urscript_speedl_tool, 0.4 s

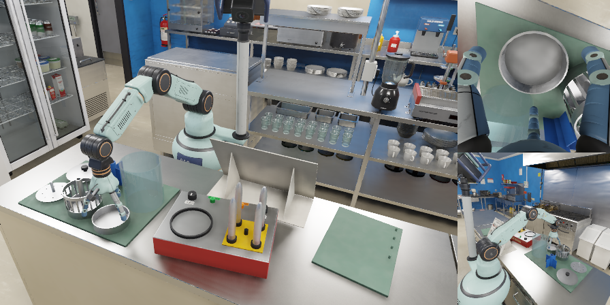R -408 771 901, 0 100 -1, -80 1 60, 142, tips 0 -82 147, 71 41 146, -71 41 147. Base. Camera 852, 2 50 86, 100 -3 0

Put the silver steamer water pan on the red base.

speedl(in_tool([0.000, 0.000, 0.074, 0.00, 0.00, 0.00]), a=5)
rq_move(0)
set_thumb([0.000, 0.000, 0.000])
set_index([0.000, 0.000, 0.000])
set_middle([0.000, 0.000, 0.000])
set_base([0.000, 0.000, 0.000])
